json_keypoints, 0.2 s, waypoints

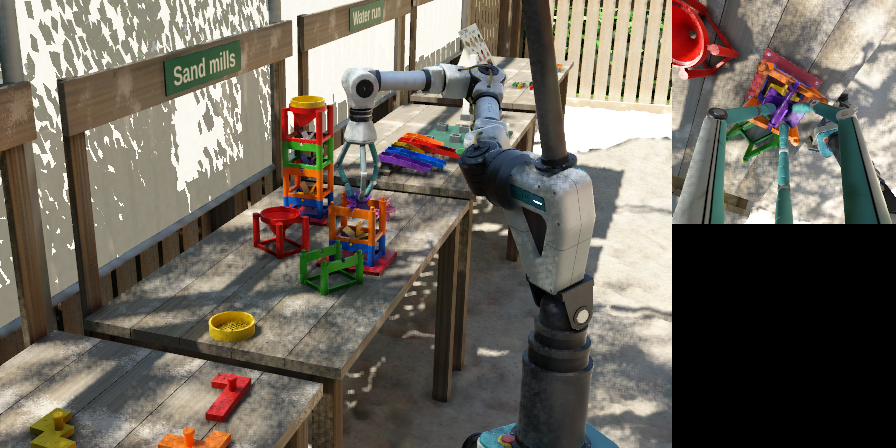R 250 -548 192, 0 0 -100, -67 74 0, 30, tips 0 -22 199, 19 10 199, -19 11 200. Base. Camera 1251 1400 903, -41 -85 -34, -90 43 0
{"arm": {"points": [250.1, -548.4, 312.4, 267.1, -566.9, 192.4, 233.3, -529.9, 192.4], "thumb": [0.0, -21.6, 199.5], "index": [18.6, 10.3, 199.5], "middle": [-18.8, 10.5, 199.8]}, "base": [0.0, 0.0, 0.000]}

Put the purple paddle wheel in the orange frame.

{"arm": {"points": [250.5, -548.2, 317.0, 264.1, -563.0, 197.0, 237.1, -533.4, 197.0], "thumb": [0.0, -16.6, 199.4], "index": [14.6, 8.3, 199.5], "middle": [-13.7, 7.5, 199.8]}, "base": [-0.1, 0.0, 0.000]}
